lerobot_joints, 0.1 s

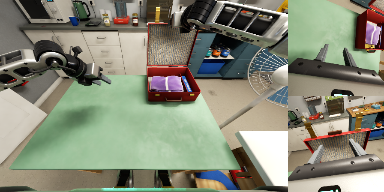R joints 97 36 -88 87 -147 56 65, 693 -170 345, 95 0 -32, 2 -100 6, 81. L joints 73 63 -71 119 -107 66 52, 472 193 161, 45 -31 -84, -15 -95 27, 48. Torso joints 392. Base. Head 0 49. Camera 118 0 462, 66 0 -75, 0 -100 0
{"right_j1.pos": 96.9, "right_j2.pos": 36.0, "right_j3.pos": -87.8, "right_j4.pos": 86.8, "right_j5.pos": -147.3, "right_j6.pos": 56.2, "right_j7.pos": 65.0, "right_grip.pos": 74, "left_j1.pos": 72.5, "left_j2.pos": 62.9, "left_j3.pos": -71.3, "left_j4.pos": 119.2, "left_j5.pos": -107.4, "left_j6.pos": 65.8, "left_j7.pos": 52.1, "left_grip.pos": 44, "t1.pos": 391.6, "forward.pos": 0.0, "left.pos": 0.0, "turn_left.pos": 0.0, "pan.pos": -0.1, "tilt.pos": 48.6}

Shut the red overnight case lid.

{"right_j1.pos": 99.5, "right_j2.pos": 36.3, "right_j3.pos": -90.6, "right_j4.pos": 86.3, "right_j5.pos": -144.0, "right_j6.pos": 54.5, "right_j7.pos": 58.6, "right_grip.pos": 72, "left_j1.pos": 72.4, "left_j2.pos": 62.9, "left_j3.pos": -71.4, "left_j4.pos": 119.2, "left_j5.pos": -107.5, "left_j6.pos": 65.7, "left_j7.pos": 52.1, "left_grip.pos": 44, "t1.pos": 392.5, "forward.pos": -0.2, "left.pos": 0.0, "turn_left.pos": 0.0, "pan.pos": 0.0, "tilt.pos": 48.6}
